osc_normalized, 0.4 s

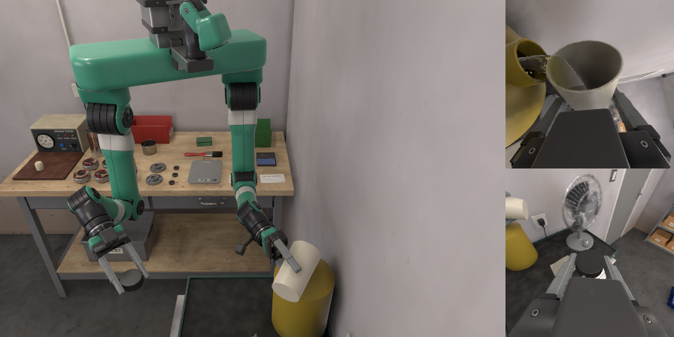R 364 -243 326, 84 27 -47, 31 -95 0, 51. L 492 126 297, 99 7 -11, 12 -17 98, 75. Base. Camera 986 -230 1002, -76 36 -54, 42 91 1

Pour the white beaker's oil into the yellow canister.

[0.000, 0.000, 0.000, 0.000, 0.000, 0.000, -0.03, -0.002, 0.001, 0.012, -0.026, -0.025, 0.000, -0.72, 0.000, 0.000, 0.000]
